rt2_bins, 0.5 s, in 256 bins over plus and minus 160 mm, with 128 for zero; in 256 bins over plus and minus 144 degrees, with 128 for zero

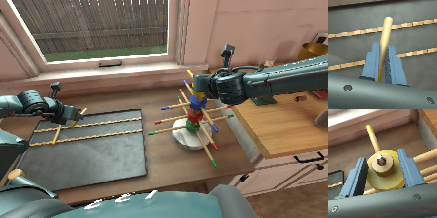R 570 60 318, 79 37 -49, 42 -91 0, 46. L 379 518 145, 52 9 -85, 17 -99 -1, 11. Base. Head 21 45. Camera 105 29 620, 66 25 -71, 36 -93 0

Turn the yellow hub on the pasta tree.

0 128 128 128 128 128 148 148 158 36 185 128 128 110 255 128 128 128 128 128
